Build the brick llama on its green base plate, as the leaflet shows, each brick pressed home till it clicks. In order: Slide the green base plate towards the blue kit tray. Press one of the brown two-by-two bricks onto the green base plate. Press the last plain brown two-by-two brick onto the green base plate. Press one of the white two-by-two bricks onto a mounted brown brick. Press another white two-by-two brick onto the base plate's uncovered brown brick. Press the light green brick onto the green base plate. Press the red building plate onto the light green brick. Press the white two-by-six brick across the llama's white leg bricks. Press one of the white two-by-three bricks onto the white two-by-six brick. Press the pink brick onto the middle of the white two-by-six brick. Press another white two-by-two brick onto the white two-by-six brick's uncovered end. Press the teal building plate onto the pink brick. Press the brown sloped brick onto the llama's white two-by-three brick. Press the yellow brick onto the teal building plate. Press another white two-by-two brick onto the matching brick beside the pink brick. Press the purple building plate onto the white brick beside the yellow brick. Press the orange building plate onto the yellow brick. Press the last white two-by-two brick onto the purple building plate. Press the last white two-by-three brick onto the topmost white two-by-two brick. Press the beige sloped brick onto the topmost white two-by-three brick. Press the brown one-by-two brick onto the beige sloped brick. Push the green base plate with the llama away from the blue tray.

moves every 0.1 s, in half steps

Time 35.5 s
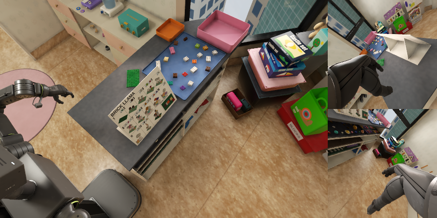C564 R498755185500600500556500583081t513489603i520589604m505590605r492534556l482533550e420677153 L359708367500600500419500441030t513490604i512431605m505463563r492466555l483468550e273694348

B495460563
B495457567
B495454571
B495451575
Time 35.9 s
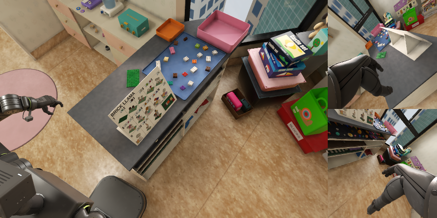C564 R522755201500600500538500593081t513489603i520589604m505590605r492534556l482533550e450677155 L349708351500600500433500426030t513490604i512431605m505463563r492466555l483468550e268694317

B495449578
B495448581
B495446583
B495445585
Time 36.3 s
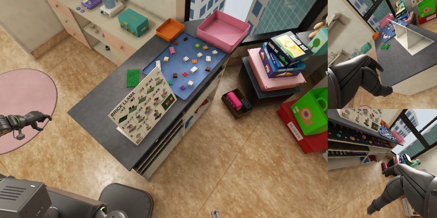C564 R545755227500600500514500599081t513489603i520589604m505590605r492534556l482533550e486677164 L341707331500600500453500412030t513490604i512431605m505463563r492466555l483468550e271694279

B495445586
B495445587
R499500503 B494444586
B494444586
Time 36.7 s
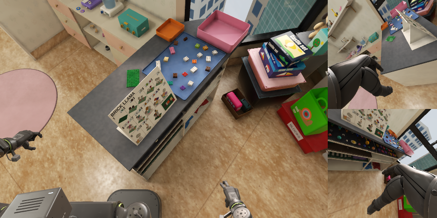C564 R561755259500600500489500599081t513489603i520589604m505590605r492534556l482533550e520677184 L337708308500600500477500403030t513490604i512431605m505463563r492466555l483468550e283694240

B495445585
B495447583
B495448580
B495450577
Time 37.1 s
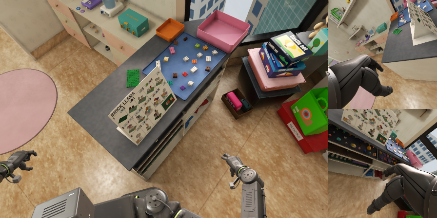C564 R569755293500600500465500594081t513489603i520589604m505590605r492534556l482533550e548677210 L340707286500600500501500400030t513490604i512431605m505463563r492466555l483468550e304694206

B495452574
B495455570
B495458566
B496461561
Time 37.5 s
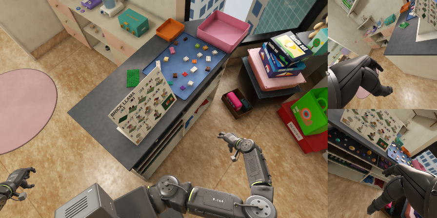C564 R569755321500600500447500585081t513489603i520589604m505590605r492534556l482533550e565677237 L346707268500600500521500402030t513490604i512431605m505463563r492466555l483468550e328694182

B496464556
B496467550
B496471544
B497476538
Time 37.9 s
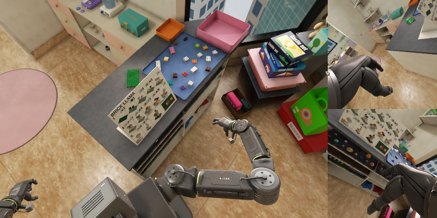C564 R566755342500600500435500576081t513489603i520589604m505590605r492534556l482533550e575677259 L353707257500600500535500406030t513490604i512431605m505463563r492466555l483468550e348694168

B497480532
B497484525
B498489518
B499493511
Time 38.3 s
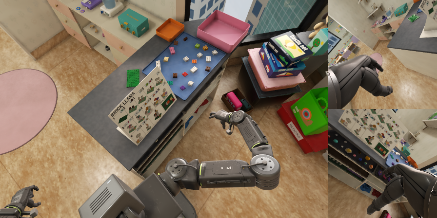C564 R563755351500600500430500571081t513489603i520589604m505590605r492534556l482533550e578677270 L356707252500600500542500409030t513490604i512431605m505463563r492466555l483468550e359694162

hold
B499496503
B497491507
B495485513
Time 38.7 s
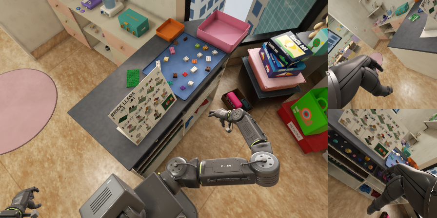C564 R562754353500600500429500570081t513489603i520589604m505590605r492534556l482533550e579677273 L357708251501600500543500410030t513490604i512431605m505463563r492466555l483468550e362694162

B492479518
B490472522
R504502500 B489466527
B487460532
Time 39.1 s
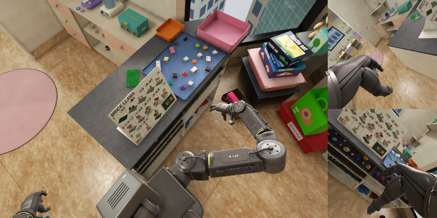C564 R566755364500600500424500565081t513489603i520589604m505590605r492534556l482533550e587677284 L369708247500600500550500413030t513490604i512431605m505463563r492466555l483468550e378694159

B485455537
B484451541
B483446544
B482442547
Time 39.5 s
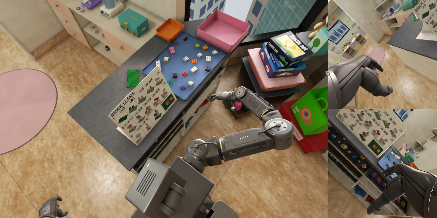C564 R569755383500600500416500555081t513489603i520589604m505590605r492534556l482533550e600677305 L388708243500600500560500420030t513490604i512431605m505463563r492466555l483468550e406694156

B481438550
B481436553
B480433555
B479431557
